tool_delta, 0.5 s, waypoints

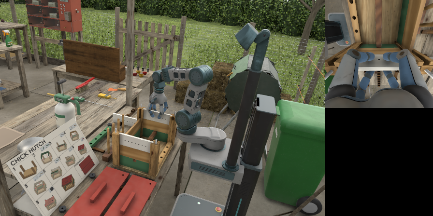R 25 740 1364, 0 100 3, -42 -2 91, 38, tips 0 -29 157, 28 0 157, 0 28 157, -28 0 157. Base. Camera 950, 4 45 89, 100 -8 0

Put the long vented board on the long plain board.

R503513457500500500503t500499500i502500501m500501501r498500500 B500500500
